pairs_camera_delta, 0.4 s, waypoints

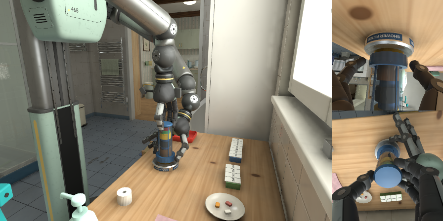R -4 50 701, 1 97 26, 37 -24 90, 45, tips 0 -31 144, 23 20 145, 0 31 147, -23 22 146. L 1 158 737, -43 83 -36, 79 15 -60, 83, tips 0 51 145, 23 -102 129, 0 -49 147, -23 -102 129. Base. Camera 385, 0 -97 -25

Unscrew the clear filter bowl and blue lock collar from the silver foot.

R: position x=-2 y=+7 z=+2 rotation rx=-0.1 ry=-0.1 rz=+0.4 grip=-15 thumb thumb_x=+0 thumb_y=+31 thumb_z=-11 index index_x=+0 index_y=-14 index_z=-5 middle middle_x=+0 middle_y=-22 middle_z=-5 ring ring_x=+0 ring_y=-17 ring_z=-5 | L: position x=+1 y=+0 z=-1 rotation rx=+0.3 ry=+5.6 rz=+1.6 thumb thumb_x=+0 thumb_y=+0 thumb_z=+0 index index_x=+0 index_y=+0 index_z=+0 middle middle_x=+0 middle_y=+0 middle_z=+0 ring ring_x=+0 ring_y=+0 ring_z=+0 | base forward=+0 left=+0 turn_left=+0.0
